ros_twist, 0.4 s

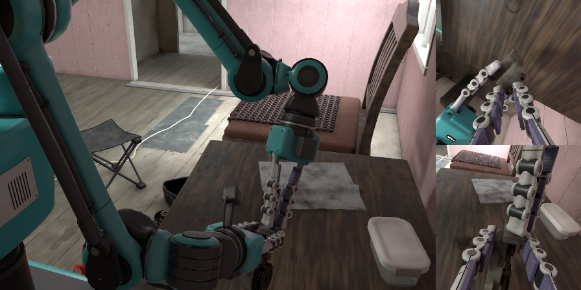R 608 98 632, 18 88 -44, 98 -20 1, 40. L 624 112 666, -9 -45 -89, 71 60 -37, 16. Camera 724 -502 1117, -29 85 -45, 95 32 0

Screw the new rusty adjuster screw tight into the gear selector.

right_twist: {linear: {x: 0.000, y: 0.000, z: 0.000}, angular: {x: 0.00, y: 0.00, z: 0.00}}
right_gripper: {position: 0.031}
left_twist: {linear: {x: 0.000, y: 0.000, z: 0.000}, angular: {x: 0.00, y: 0.00, z: 0.00}}
left_gripper: {position: 0.000}
